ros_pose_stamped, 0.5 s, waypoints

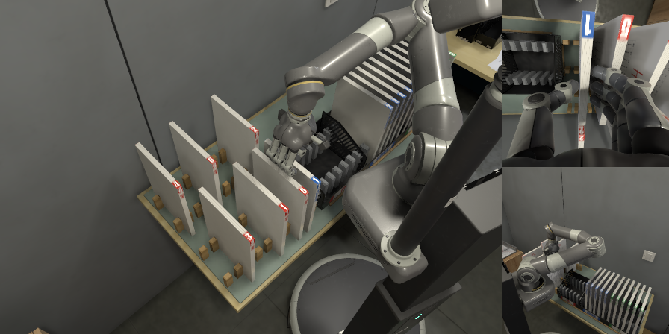R 316 231 316, -2 6 -100, -30 95 7, 22, tips 0 -24 176, 30 21 178, 0 21 178, -30 21 178. Base. Camera -269 612 1261, 53 -23 -82, -42 -91 -2
pose: {position: {x: 0.3159, y: 0.2312, z: 0.3161}, orientation: {x: 0.154, y: -0.987, z: -0.033, w: 0.006}}
gripper: {position: 0.0217}
thumb: {thumb_x: 0.0000, thumb_y: -0.0240, thumb_z: 0.1762}
index: {index_x: 0.0303, index_y: 0.0209, index_z: 0.1784}
middle: {middle_x: 0.0000, middle_y: 0.0209, middle_z: 0.1779}
ring: {ring_x: -0.0303, ring_y: 0.0206, ring_z: 0.1782}
base: {forward: 0.0000, left: 0.0000, turn_left: 0.000}

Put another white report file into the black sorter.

pose: {position: {x: 0.3168, y: 0.2297, z: 0.3114}, orientation: {x: 0.154, y: -0.988, z: -0.032, w: 0.006}}
gripper: {position: 0.0107}
thumb: {thumb_x: 0.0000, thumb_y: -0.0181, thumb_z: 0.1762}
index: {index_x: 0.0303, index_y: 0.0160, index_z: 0.1783}
middle: {middle_x: 0.0000, middle_y: 0.0160, middle_z: 0.1779}
ring: {ring_x: -0.0303, ring_y: 0.0158, ring_z: 0.1781}
